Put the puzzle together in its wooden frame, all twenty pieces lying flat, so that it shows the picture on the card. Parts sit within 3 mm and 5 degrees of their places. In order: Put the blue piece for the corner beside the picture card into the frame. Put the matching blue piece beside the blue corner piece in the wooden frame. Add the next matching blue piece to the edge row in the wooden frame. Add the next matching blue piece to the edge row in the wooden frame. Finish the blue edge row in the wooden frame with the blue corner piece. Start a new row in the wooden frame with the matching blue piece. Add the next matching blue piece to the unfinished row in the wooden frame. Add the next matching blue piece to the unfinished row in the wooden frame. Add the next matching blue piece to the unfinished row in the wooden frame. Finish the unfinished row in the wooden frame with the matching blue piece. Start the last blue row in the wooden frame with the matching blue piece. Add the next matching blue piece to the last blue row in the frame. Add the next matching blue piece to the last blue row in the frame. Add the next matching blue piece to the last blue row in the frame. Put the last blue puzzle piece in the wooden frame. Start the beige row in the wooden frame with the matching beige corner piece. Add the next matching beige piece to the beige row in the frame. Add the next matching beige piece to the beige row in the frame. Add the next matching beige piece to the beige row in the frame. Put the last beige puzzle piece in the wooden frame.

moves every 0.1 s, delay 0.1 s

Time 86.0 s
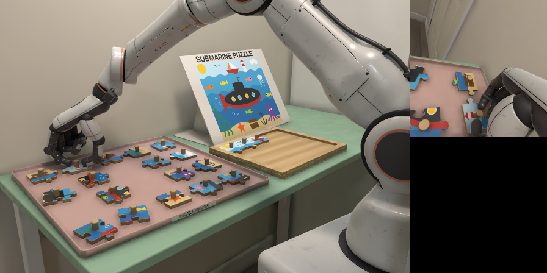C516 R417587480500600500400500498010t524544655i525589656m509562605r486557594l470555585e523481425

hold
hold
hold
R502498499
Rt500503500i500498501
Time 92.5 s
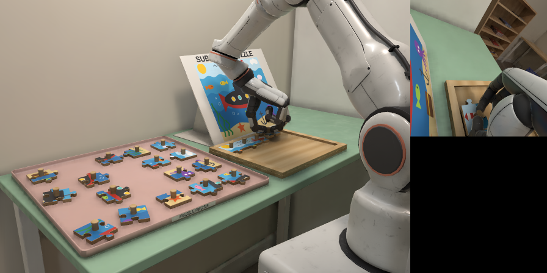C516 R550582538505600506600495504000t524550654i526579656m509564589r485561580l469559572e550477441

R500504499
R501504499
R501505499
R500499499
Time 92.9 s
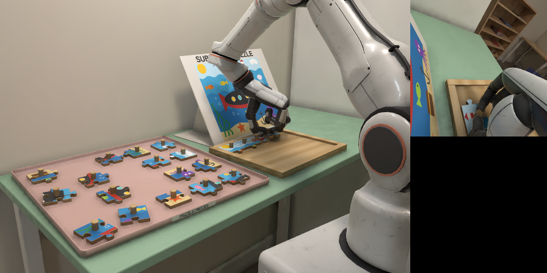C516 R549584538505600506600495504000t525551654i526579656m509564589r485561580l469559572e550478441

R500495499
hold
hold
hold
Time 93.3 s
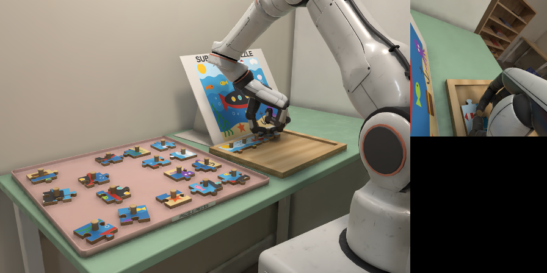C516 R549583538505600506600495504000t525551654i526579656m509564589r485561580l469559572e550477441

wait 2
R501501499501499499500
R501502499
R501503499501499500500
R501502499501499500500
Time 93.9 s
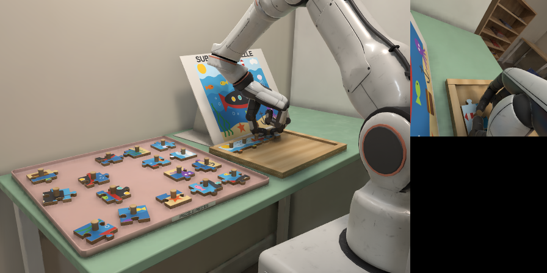C516 R550584538506600507600494505000t525551654i526579656m509564589r485561580l469559572e550477441

R501501499501499500500
hold
hold
R500499499
Rt501503499
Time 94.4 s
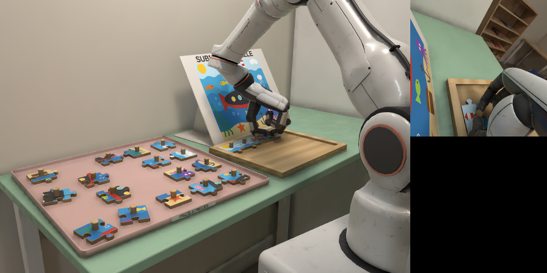C516 R550585538506600508600494506000t525551654i526579656m509564589r485561580l469559572e550477440

R500498500t500501500i500498500
R500498500t500499500i500501500
R500498500t500499500
Rt500498499i500502499
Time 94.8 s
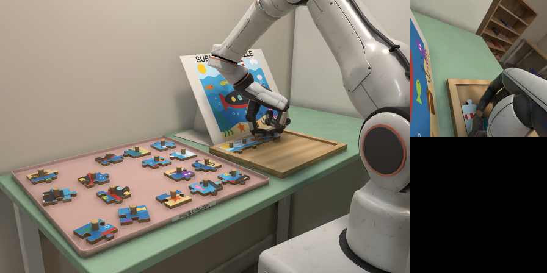C516 R550584538506600508600494506001t524549654i526580657m509564589r485561580l469559572e550477440

R500497499t500498500i500502500
R500496499t500495500i499507500m500499502r500499502l500499502
R500492499t500497501m500499508r500498506
R499488497500501500500t500499501i499503500m500499508r500499505l501498507
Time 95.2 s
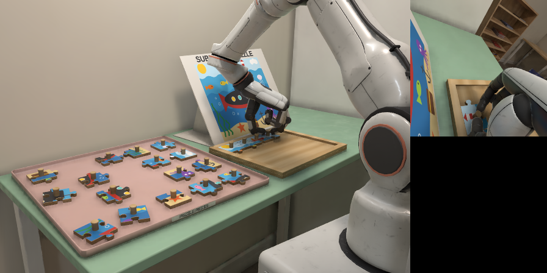C516 R549584538506600508600494506006t524546654i526584657m509563590r485560580l469559573e550476440

R495483490500502500500m500500509r500498509l501499505
R488480481500503500500t500499500i500501500m499500508l502497505
R477482469499505501500t500499500m500499505r500499506l501498504
R468488460498507502500i500501500m500500503l501499504
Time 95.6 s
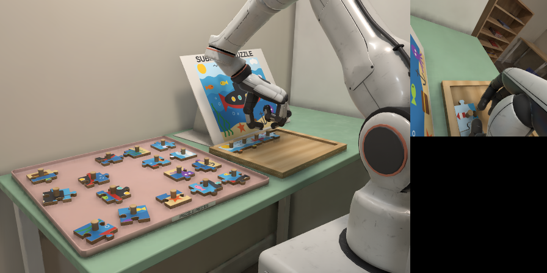C516 R545576532506600508600494502009t524545655i525588657m509562603r486557591l470555580e549472434

R460494457498509502500m500500502r500500502
R454498458497509502500l500500502
R449500462497509502500
R447500468497509502500
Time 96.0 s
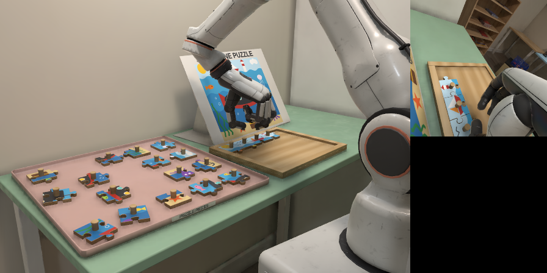C516 R527574514504600506599497490010t524544655i525589657m509561605r486557594l470555584e543471429

R444501473497510502500
R440501477497510502500
R442504484497508502500
R446506489497507503500
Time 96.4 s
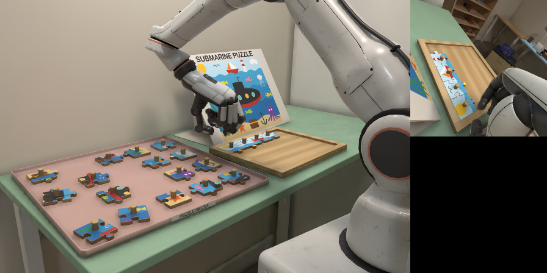C516 R505574504503600503597498477010t524544655i525589657m509561605r486557594l469555584e534477430

R456510494498506503500
R467514497498505502500
R482514499
R493511500
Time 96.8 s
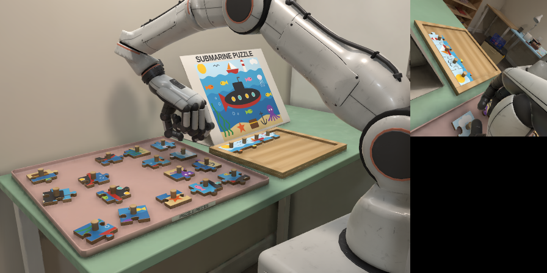C516 R485579501502600500594498467010t524544655i525589657m509561605r486557594l469555584e521493435

R500505501
R501502501500500502500
hold
hold
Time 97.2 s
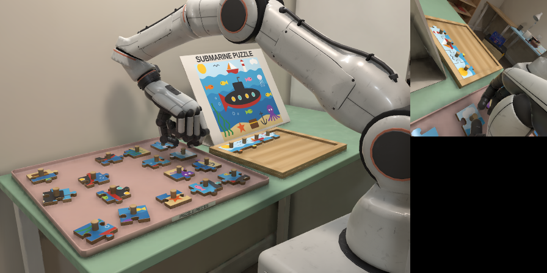C516 R484581501501600500595499467010t524544655i525589657m509561605r486557594l469555584e521493436

hold
hold
R502499500
hold
hold
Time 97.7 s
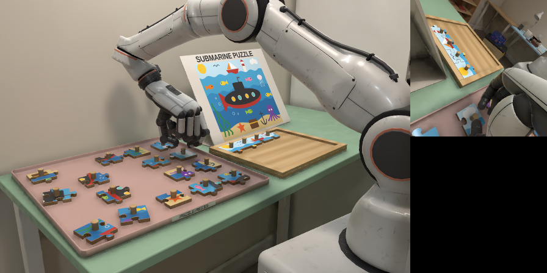C516 R484581501500600500595500467010t524544655i525589657m509561605r486557594l469555584e521493436

hold
R501500499
R502502499
R502504499
R502505499
R501505499
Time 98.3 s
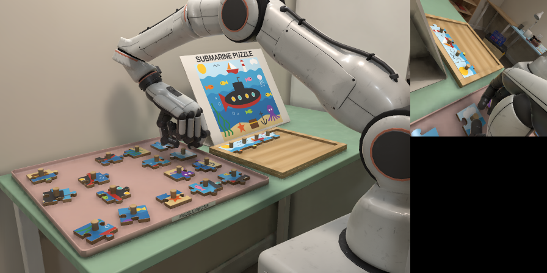C516 R484583501500600500595500467010t524544655i525589657m509561605r486557594l469555584e521493436

R501504499
R501504500
R501505500
R501504500
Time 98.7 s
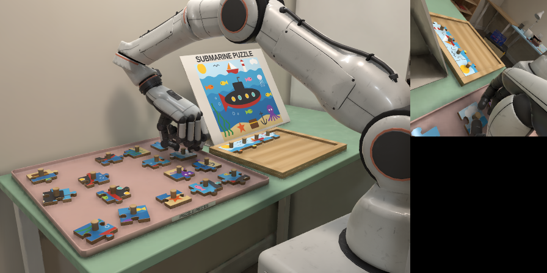C516 R484585501500600500595500467010t524544655i525589657m509561605r486557594l469555584e521494436

R501503499
R501502499
R501502500
R501503500
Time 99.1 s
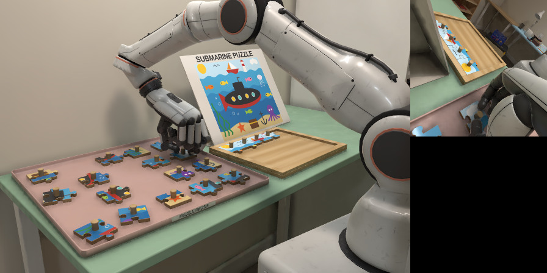C516 R484586501500600500595500467010t524544655i525589656m509561605r486557594l469555584e521494436

R501499500
hold
hold
hold
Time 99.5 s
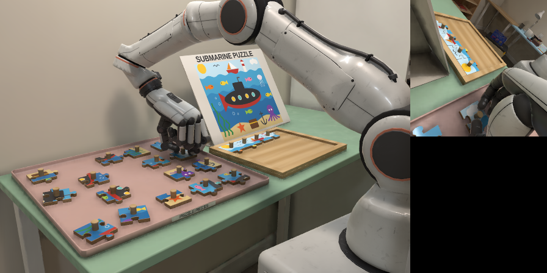C516 R484586501500600500595500467010t524544655i525589656m509561605r486557594l469555584e521494436

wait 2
R501498499
R500498499t500503500i500498500
R500498500501500500500t500505500i500495500
R501499500
Rt500503500i501495500
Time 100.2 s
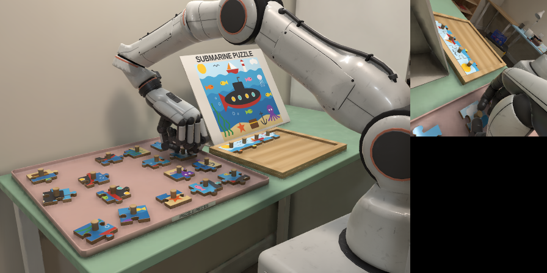C516 R484586501500600500595500467004t524548655i525585657m509561605r486557594l469555584e521494436

Rt500503500i501495500
Ri501495500
Rt500499499i500499499
Rt500501498i500498498m500500499r500500499l501501499
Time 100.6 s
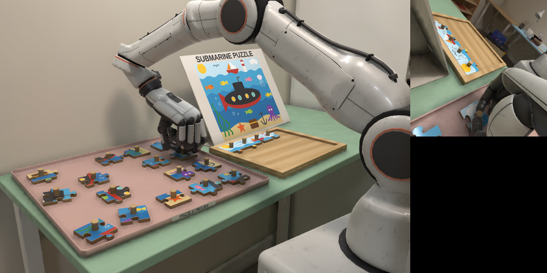C516 R484586501500600501595500467000t524550655i526582657m509561605r486557594l469555584e521494436

Rt501504497i501496497m500500496r500500496l501501497
Rt501505498i501495498m500500495l501501496
Rm500500495r500500496l501501496
Rt500505499m500500495r500500496l501501496
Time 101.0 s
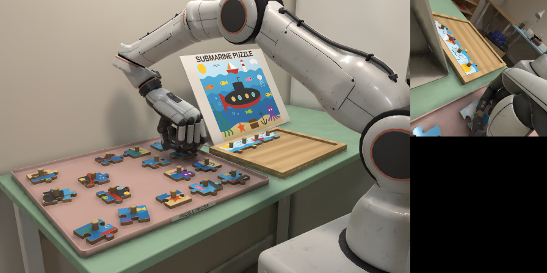C516 R484586501500600501595500467000t525550653i526580656m509562600r486557589l470556580e521494436

Ri500495498m500500496r500501496l501501497
Rm500500496r500501496l500501497
Rt501505498m500500496r500501496l500501497
R501495500m500500496r500501496l500501497
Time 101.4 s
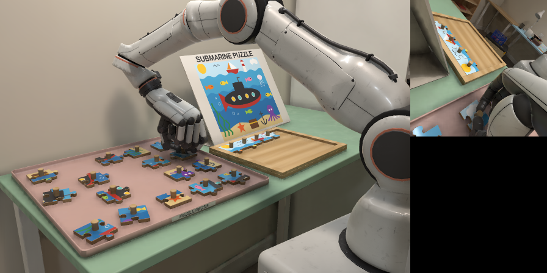C516 R484586501500600501595500467000t524551654i526580656m509562595r486558585l470558576e521494436

R502489500m500501496r500501496l500501497
R506480501500498501500
R512474504500494500500m500502498r499502498l500501499
R525475510500487500500
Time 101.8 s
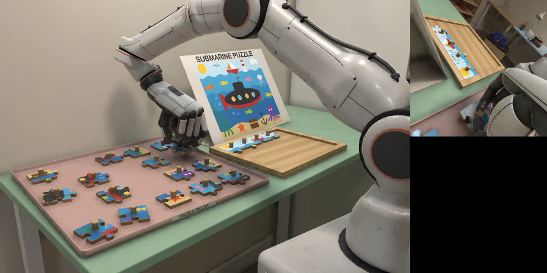C516 R486578502500600501596500471000t524551654i526580656m509563590r486559580l469559573e523489434

R538480516500480500500
R548487521501475500500
R552494523502472499500
R552498525502472499500
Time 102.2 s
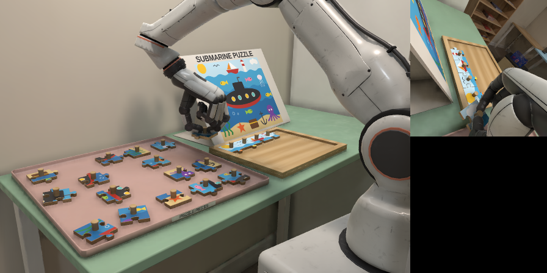C516 R505573510499600501600501506000t524551654i526580656m509564589r486560580l469560572e536474428

R552498526502471499500
R550498527502472498500
R548498528502472498500
R549499531502472499500
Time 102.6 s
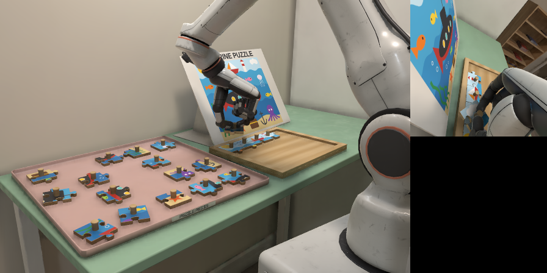C516 R524573521500600501590500543000t524551654i526580656m509564589r486560580l469560572e547466423

R548499532503472499500
R547499532503472499500
R546499533503472499500
R543501533503473499500
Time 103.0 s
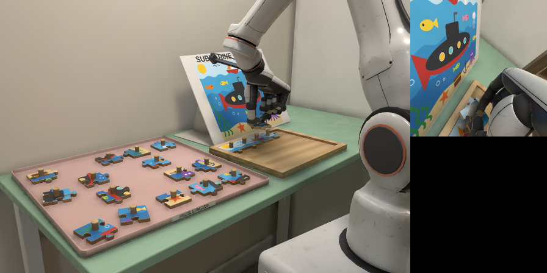C516 R547573537500600502559498581000t524551654i526580656m509564589r486560580l469560572e562460420

R538505530503476499500
R530511525503482500500
R521516517503488500500
R510514509502494500500
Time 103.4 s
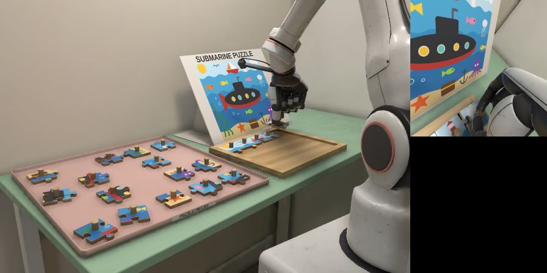C516 R560578547500600503534497594000t524551654i526580656m509564589r486560580l469560572e568461425

R504510503502498500500
R501504500
hold
hold
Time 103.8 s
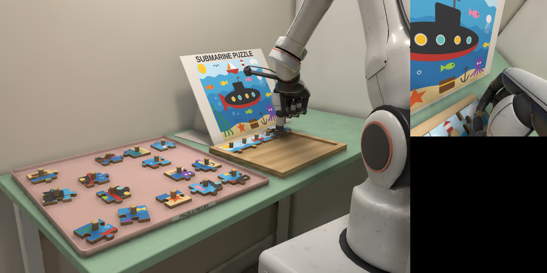C516 R561581548500600504532496595000t524551654i526580656m509564589r486560580l469560572e568462427

hold
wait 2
R499499499
hold
hold
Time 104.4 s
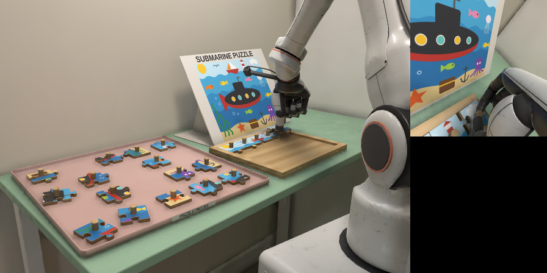C516 R560581548500600505532496595000t524551654i526580656m509564589r486560580l469560572e568462426

hold
R500500500499501499500
R500501500498503498500
R499502499497503498500
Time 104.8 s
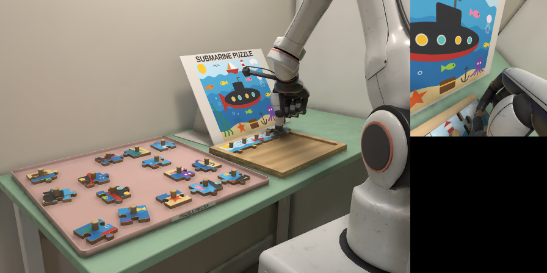C516 R560582548502600503534497594000t524551654i526580656m509564589r486560580l469560572e568463427

R499502499
R500502499
R501503499
R501504499
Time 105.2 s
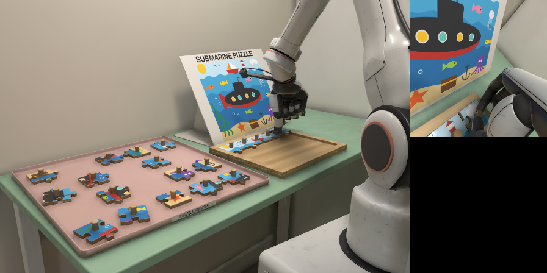C516 R560583548502600501535498594000t524551654i526580656m509564589r486560580l469560572e567464429

R500504499
R500503499
hold
hold
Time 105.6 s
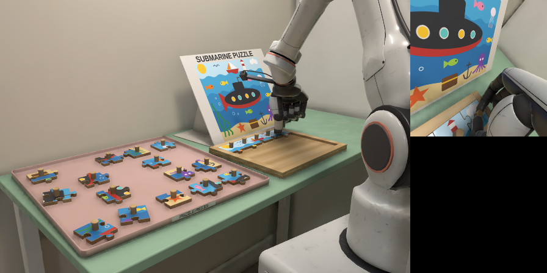C516 R560585548502600501535498594000t524551654i526580656m509564589r486560580l469560572e567464429

R500499499t501504499i501496499r500501499
Rt500501500i500499500
R500498499t500499500i500501500r500499500
R500497499t500499500r500499500
R500497500t500498499i500502499
R500496500t500498499i500502499
R500492499t500496500i499504500
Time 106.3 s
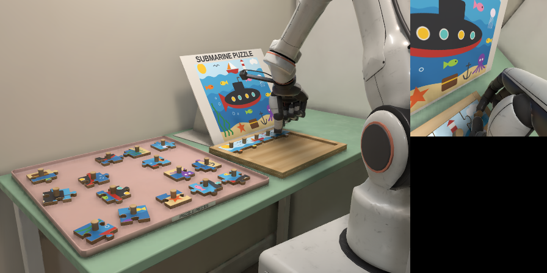C516 R560584548502600501535498594004t524548654i526582656m509564589r486560580l469560572e567464429

R499487497500501500500t500497500m500500501r500500501l500500501
R495482489500506500500t500499501i499503501m500499507r500499502l500500504
R489480480500512500500t501499501i500503501m500497510r500498508l501497507
R481482468501520500500i500503500m500498511l502495506
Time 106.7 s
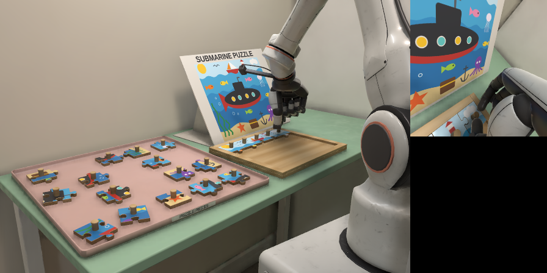C516 R558578545502600501541498591008t524545654i525587657m509563594r486559582l469559575e566461424

R475489460500526500500t500499500m500500503l501498506
R469495455499531500500m500500503r500500503l500499505
R466498456499532500500m500500503r500500503l500500503
R464500457499533500500r500500503l501500502
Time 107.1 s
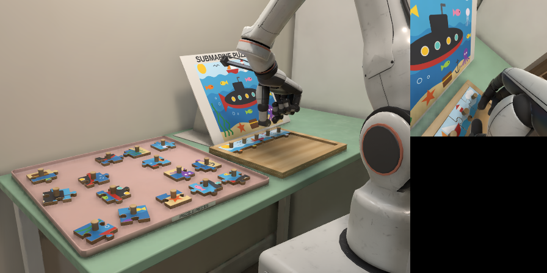C516 R549574531502600503569497572010t524545654i525589656m509562601r486557589l469556582e561459418

R462501459498533501500m500501503r500500503
R460501461498533501500r500500503
R459501464498533501500
R457501467497533501500
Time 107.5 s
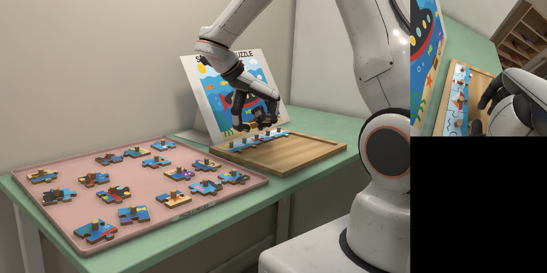C516 R530574512502600503597498524010t524544654i525589656m509562605r486557593l470556584e548464421

R457501470497533501500
R455501472498533501500
R452501474498533502500
R452501478498532502500
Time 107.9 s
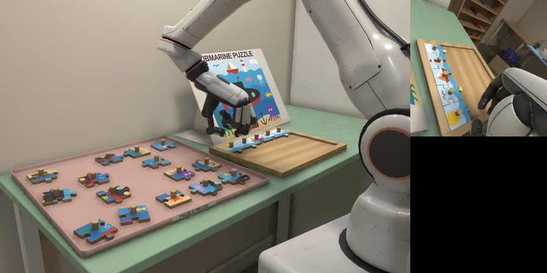C516 R511574499502600502597498475010t524544654i525589656m509562605r486557594l470556584e536474428

R451500480499533502500
R449501483499532502500
R448501485499532502500
R448503488499531502500
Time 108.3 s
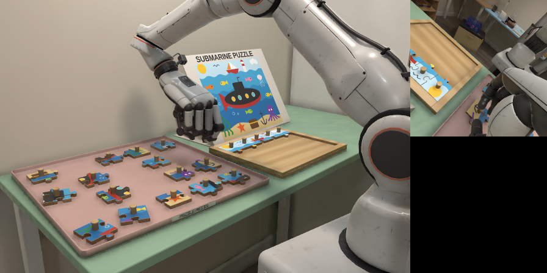C516 R492574492502600502577499437010t524544654i525589656m509562605r486557594l470556584e528484434

R451505491499528502500
R459509494499524503500
R470513497500518503500
R484512500500510503500
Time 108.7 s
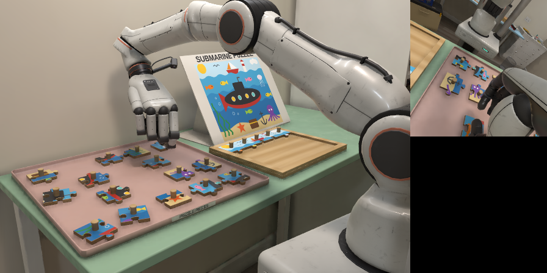C516 R471577487503600500544499410010t524544654i525589656m509562605r486557594l470556584e520500440

R494510501
R499505501
hold
hold
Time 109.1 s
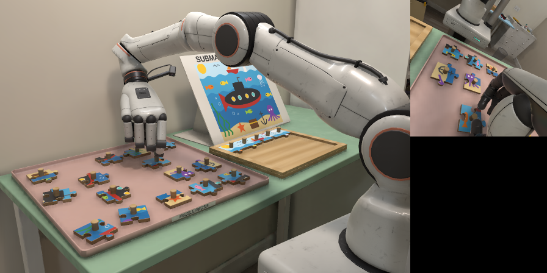C516 R466582487501600500536499407010t524544654i525589656m509562605r486557594l470556584e519504441

hold
hold
hold
R502499500
R503499500
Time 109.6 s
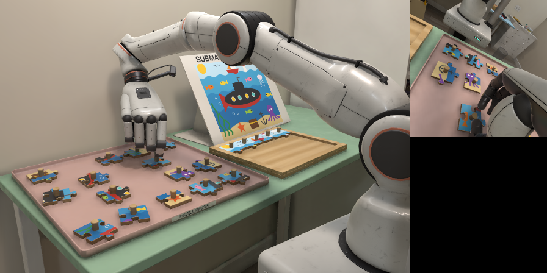C516 R466582487500600500536500407010t524544654i525589656m509562605r486557594l470556584e519504441

hold
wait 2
R501500499
R501503499
R501504499
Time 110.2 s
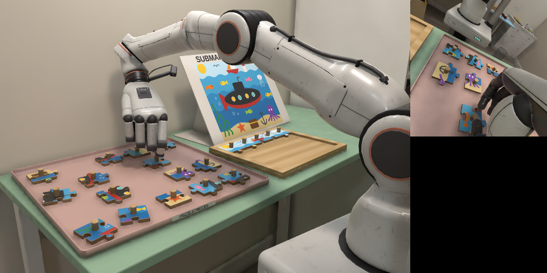C516 R466582487500600500536500407010t524544654i525589656m509562605r486557594l470556584e519504441

R501504499
R501504499
R501505499
R501505500
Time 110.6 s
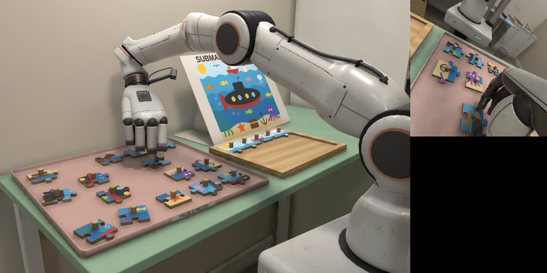C516 R466584487500600500536500407010t524544654i525589656m509562605r486557594l470556584e519504442

R501504500
R501503500
R501502500
R501502500
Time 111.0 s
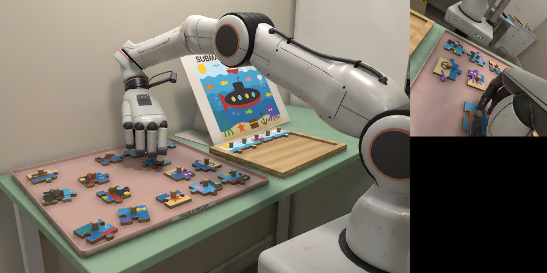C516 R466586487500600500536500407010t524544654i525589656m509562605r486557594l470556584e519505442

R502502499
R502502499
R501499500
Ri499500501
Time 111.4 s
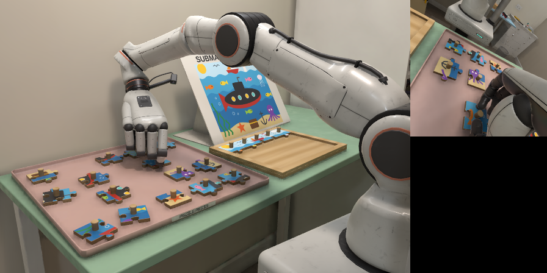C516 R466587487500600500536500407010t524544654i525589656m509562605r486557594l470556584e519505442

hold
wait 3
R501498499
Rt500502500i500497500
Rt500505500i500495500
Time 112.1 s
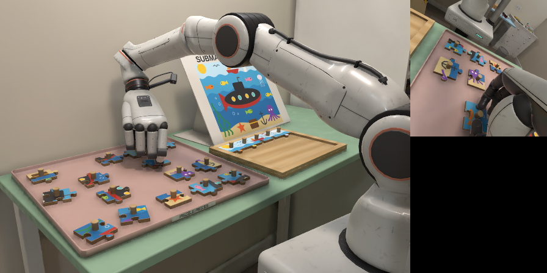C516 R466587487500600500536500407010t524544654i525589657m509562605r486557594l470556584e519505442

Ri501495500
Rt500503500i501495500
Rt500497500i501494500
Rt500500499i500498498r500500499
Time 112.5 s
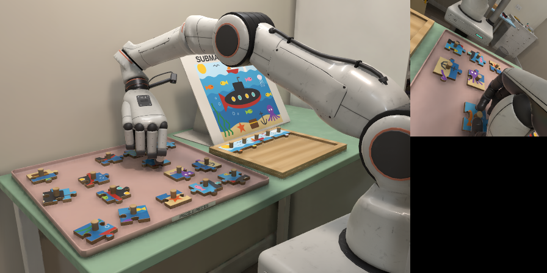C516 R466586487500600500536500407004t524548655i525585657m509562605r486557594l470556584e519505442

Rt501504498i500497497m500500497r500500497l500500497
Rt501507497i500497497m500499495r500500496l501500496
R501498499t501506498i501495498r500500496l501501496
R501494499m500500495r500500496l501501496
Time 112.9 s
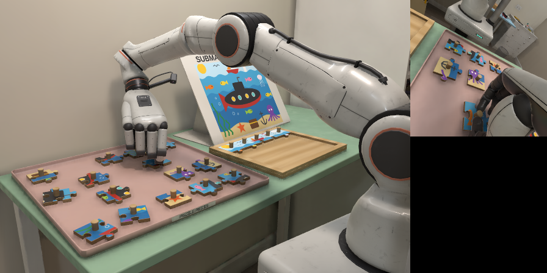C516 R466587487500600500536500407001t525549653i526581655m509562602r486557591l470556582e519505442

R502488499t500503500m500500495r500500496l501501497
R507480498500497500500t500504499m500500496r500501496l500501497
R514474496500492500500t500502500i500498500m500500496r500501496l500501497
R526474493501483500500t500503499i500497500m500500496r499501496l500501497
